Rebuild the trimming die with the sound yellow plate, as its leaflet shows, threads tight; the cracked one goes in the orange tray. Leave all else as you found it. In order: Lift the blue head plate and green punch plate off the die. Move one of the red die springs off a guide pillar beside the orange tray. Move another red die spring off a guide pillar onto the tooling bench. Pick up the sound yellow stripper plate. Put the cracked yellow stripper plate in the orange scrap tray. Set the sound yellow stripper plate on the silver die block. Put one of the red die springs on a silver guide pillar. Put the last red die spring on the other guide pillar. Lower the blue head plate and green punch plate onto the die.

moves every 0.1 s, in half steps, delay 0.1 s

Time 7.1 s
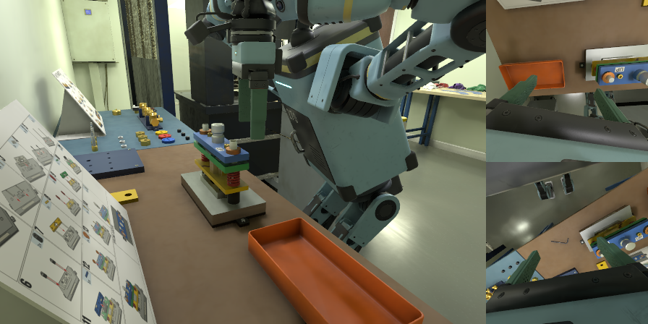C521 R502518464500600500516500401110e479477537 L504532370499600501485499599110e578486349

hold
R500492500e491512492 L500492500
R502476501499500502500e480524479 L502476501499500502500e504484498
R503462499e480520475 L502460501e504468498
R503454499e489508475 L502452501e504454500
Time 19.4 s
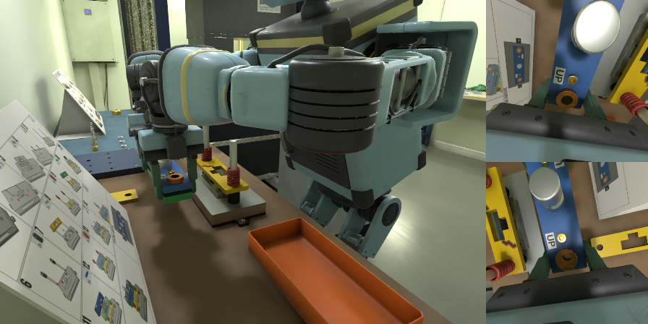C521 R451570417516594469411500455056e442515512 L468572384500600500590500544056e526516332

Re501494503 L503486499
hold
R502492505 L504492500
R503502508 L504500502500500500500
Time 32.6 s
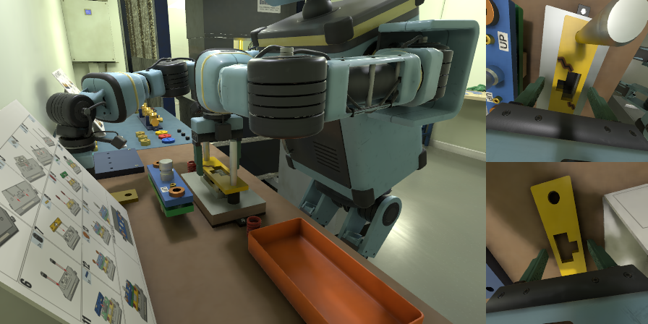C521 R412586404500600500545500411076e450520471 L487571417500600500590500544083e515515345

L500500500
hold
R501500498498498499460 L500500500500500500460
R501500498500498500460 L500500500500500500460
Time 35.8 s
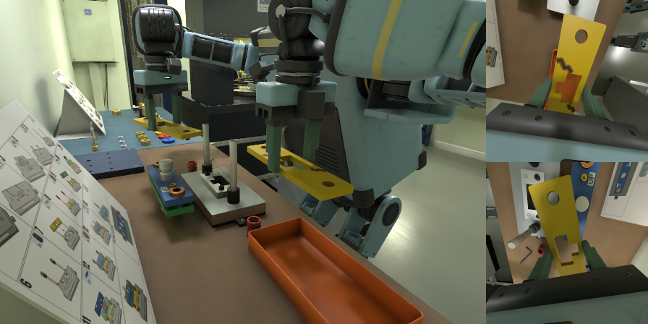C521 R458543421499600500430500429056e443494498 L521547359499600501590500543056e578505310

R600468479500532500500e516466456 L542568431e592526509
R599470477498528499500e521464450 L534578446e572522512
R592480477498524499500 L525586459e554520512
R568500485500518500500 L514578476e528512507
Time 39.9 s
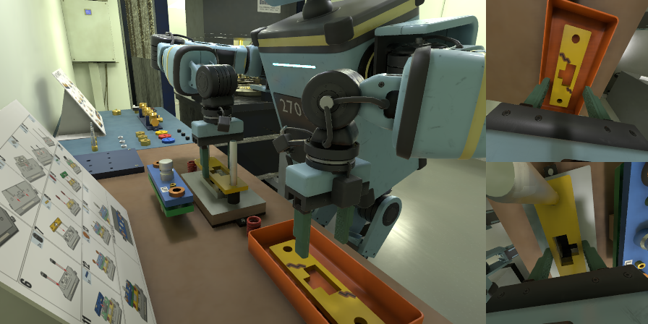C521 R488571415500600499411500454060e446503480 L529570345501600499590500544058e599513312

R499496502 L449506568
R500486500 L447506574501500503500
R500468500 L446506576e396512505
R499440502 L447506574e394510514
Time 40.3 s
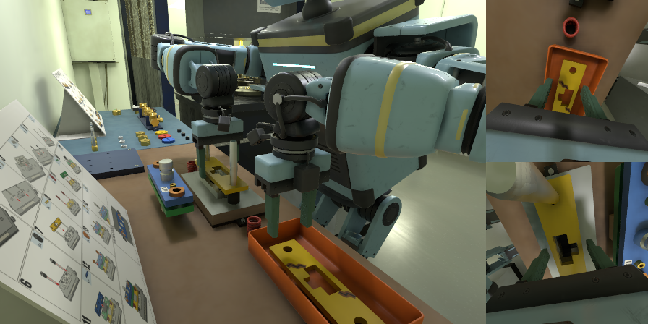C521 R488571415500600500411500454072e446502480 L519572359501600499590500544056e579517310

R496416503498500499500 L449506569e402512520
R494406508496500498500 L459506558502500501500e423510519
R491406518496500498500 L472506542
R482412531493500496500 L485502521
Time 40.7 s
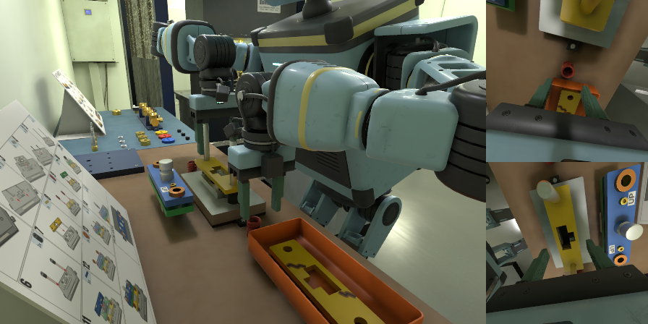C521 R487552417501600498411500454072e446492486 L508573375500600500590500544056e555520315

R474424543489500495484e494470578 L495498506
R466452559488500494500
R458478569486500493500
R453508575485502490500
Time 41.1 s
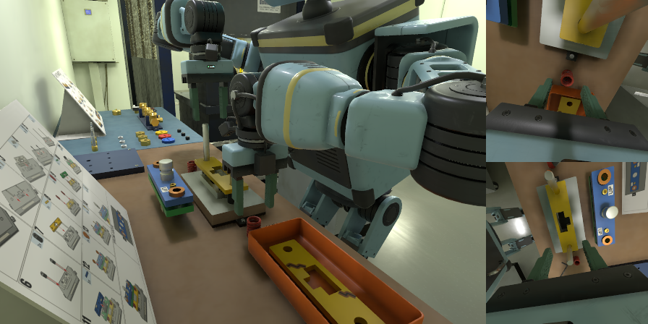C521 R481538426504599490411499454056e445488500 L507573377500600500590500544056e554520315

R453526575482502491500
R457542570484500492500
R463554564486500493500
R467568555489500495500e528548595
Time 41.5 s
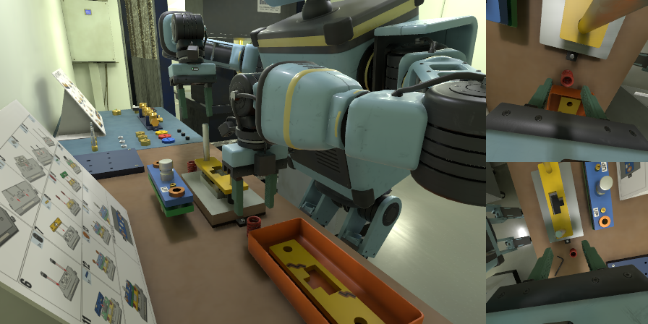C521 R471543441511597478411500455056e445499528 L507573377500600500590500544056e554520315

R472578546491500495500e529544575
R481586533493500496500e525544557
R486588522495500497500e519540534
R494576512
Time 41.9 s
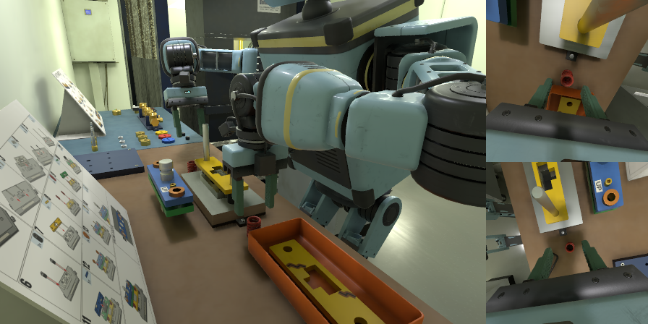C521 R465559451515594470411500455056e451510545 L507573377500600500590500544056e554520315

R497558505
R499530502
R500510500
hold
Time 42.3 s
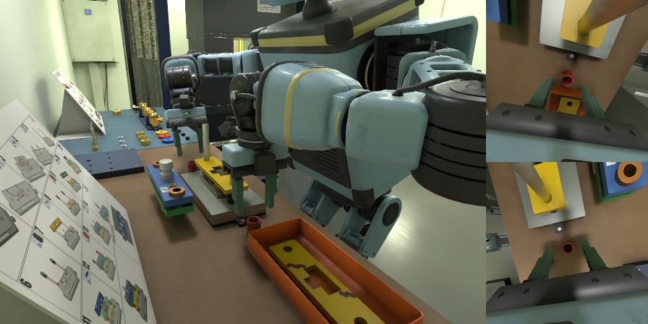C521 R464572453515594469411500454056e453515547 L507573377500600500590500544056e555520315

hold
R500520500 L499520502
R500540500 L498542504
R500546500 L498548504
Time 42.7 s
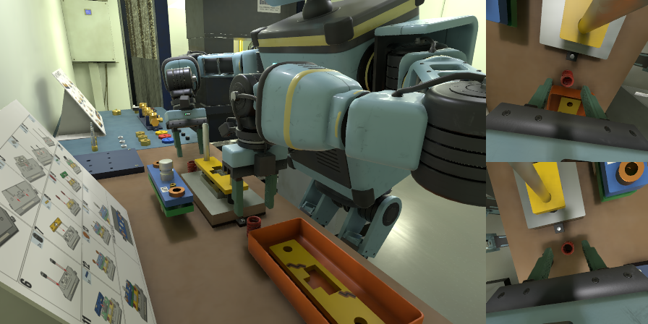C521 R464574453515594469411499455056e453516547 L507575377500600500590500544056e554521315

R502538501 L499538502
R502522501 L500522500
hold
hold
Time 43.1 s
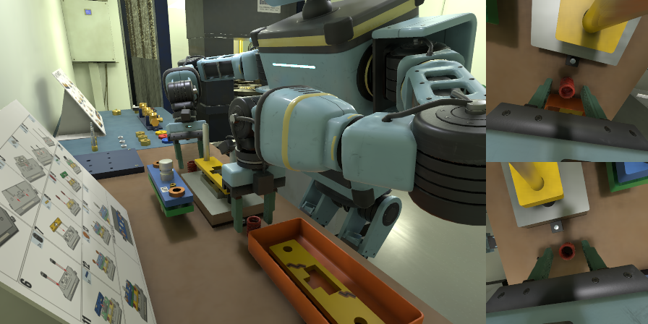C521 R465582453515594469411500455056e453519547 L506583377500600500590500544056e554525316

hold
R500500500500500500460 L500500500500500500460
R500500500500500500460 L500500500500500500460
R500500500500500500460 L500500500500500500460
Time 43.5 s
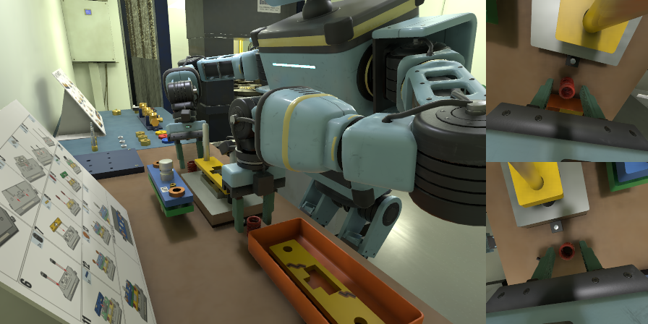C521 R464582453515594469411499455040e453519547 L506583377500600500590500544045e554525316

R500500500500500500467 L500500500500500500463
hold
hold
R500494500 L500494500
R500484500 L500484500
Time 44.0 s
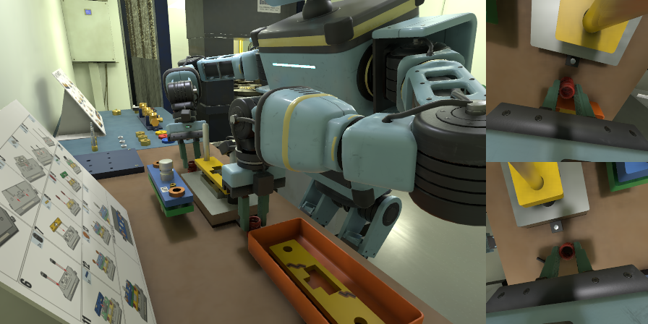C521 R465582453515594469411500455028e453519547 L506583377500600501590500544028e554525316

R500458500 L500460500
R501426498e498466504 L499432502
R503402495e496456498 L498412504
R505394491e495454493 L500406504
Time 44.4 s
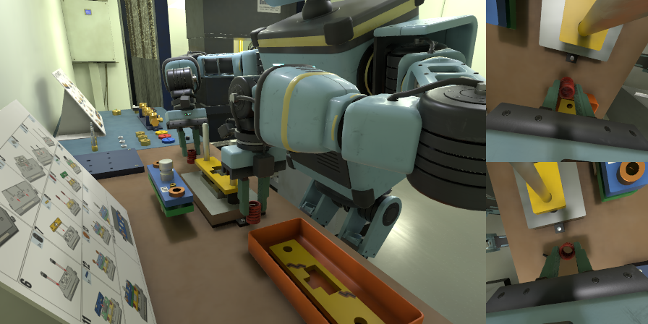C521 R465570453515594469411499455028e453515547 L506572378500600500590500544028e554521316

R509394487501500498500e491456487 L497404505
R514396480e488456476 L496404507
R521400468e482454460 L494404512
R529408456e479452444 L493406519
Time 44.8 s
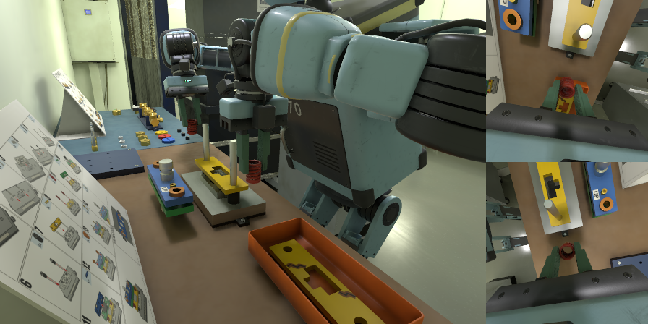C521 R467547450515594470411500455028e451505544 L506551379500600500590500544028e551510316

R539426446e478454433 L489416526e472430519
R543448437e480460425 L483432534e468432524
R540476444 L476458544e458456530
R527510460498502499500 L473492553e447484534
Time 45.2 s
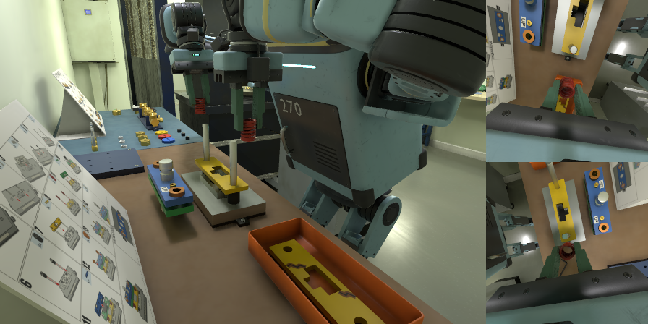C521 R476533438515594470411500455028e446495530 L503534385500600500590500544028e544497320

R514520478 L469508556e446494535
R505514494 L472518555e449502535
L480514539e464502527
L492506516
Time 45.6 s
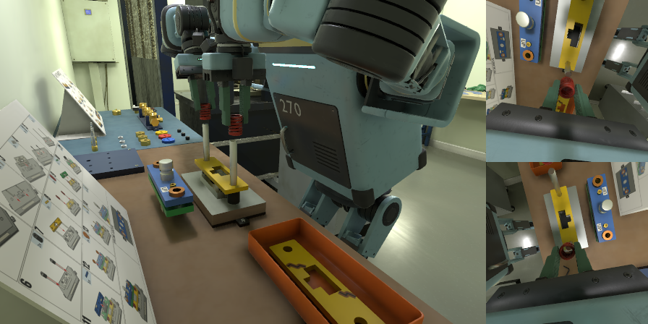C521 R478536434515594469410500455028e445495523 L497536397501600500590499544028e533494328

L499500502
R501500498
hold
R500504500500498500500 L499504502
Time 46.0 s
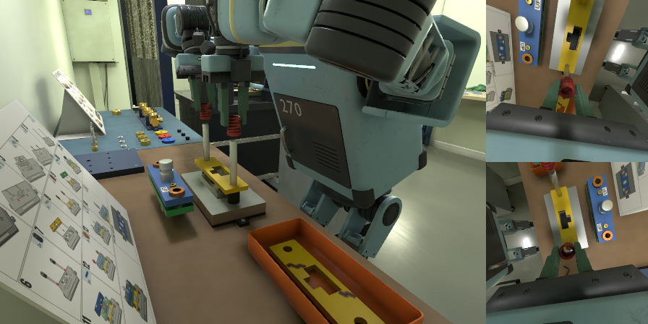C521 R479535434515594469411500455028e445495523 L496537398500600500590500544028e531495329

R499514502 L498514504501498503500
R500522500 L499522502
R500522500 L500524500502500501500
R500526500 L500528500
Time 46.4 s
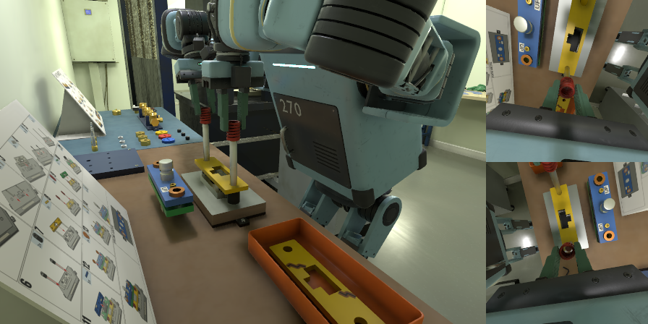C521 R479539434516594469411500455028e444497523 L496541398499600501589500545028e531497329

R499536502 L500536500
R499546502 L500546500
R500556500 L500556500
R500562500 L500562500
